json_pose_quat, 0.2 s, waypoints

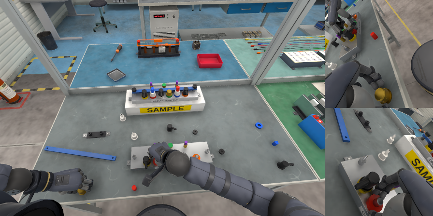R 350 65 43, 0 0 -100, 74 67 0, 27, tips 15 25 124, 25 66 125, 6 67 125, -10 43 56, -22 42 51. L 202 350 20, 0 0 -100, -38 92 0, 34, tips 15 -22 124, 24 -72 125, 7 -72 125, -10 -40 66, -21 -39 59. Base. Camera 125 11 694, 62 8 -78, 14 -99 0
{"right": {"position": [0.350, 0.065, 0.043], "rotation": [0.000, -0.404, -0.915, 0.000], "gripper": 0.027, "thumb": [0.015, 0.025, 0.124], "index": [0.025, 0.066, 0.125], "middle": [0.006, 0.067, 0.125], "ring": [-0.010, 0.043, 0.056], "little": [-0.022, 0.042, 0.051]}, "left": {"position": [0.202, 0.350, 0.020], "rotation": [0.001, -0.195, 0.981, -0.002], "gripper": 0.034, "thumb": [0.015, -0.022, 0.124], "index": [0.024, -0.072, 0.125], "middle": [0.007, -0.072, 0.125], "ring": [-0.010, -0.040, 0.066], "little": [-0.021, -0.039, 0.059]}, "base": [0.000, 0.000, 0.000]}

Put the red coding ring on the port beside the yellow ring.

{"right": {"rotation": [0.001, -0.405, -0.914, -0.001], "gripper": 0.014, "thumb": [0.015, 0.024, 0.124], "index": [0.025, 0.067, 0.125], "middle": [0.006, 0.068, 0.125], "ring": [-0.010, 0.042, 0.056], "little": [-0.021, 0.042, 0.051]}, "left": {"gripper": 0.025, "thumb": [0.015, -0.026, 0.124], "index": [0.024, -0.068, 0.125], "middle": [0.007, -0.068, 0.125], "ring": [-0.010, -0.041, 0.066]}, "base": [0.000, 0.000, 0.001]}
